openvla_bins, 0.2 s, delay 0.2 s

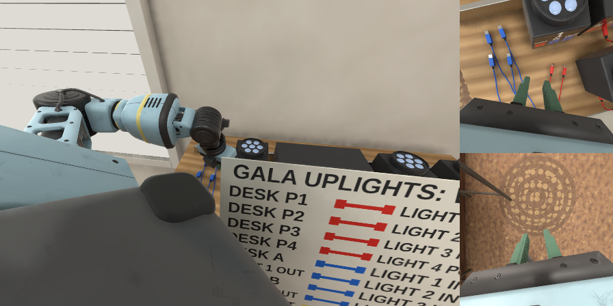R 560 567 -82, 32 69 65, 17 64 -75, 30. L -20 52 609, 17 56 81, 82 37 -44, 27. Base. Head 52 40. Camera 578, 0 -77 -64

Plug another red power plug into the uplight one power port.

128 128 128 128 128 128 69 147 145 136 128 122 123 63 128 128 128 128 128
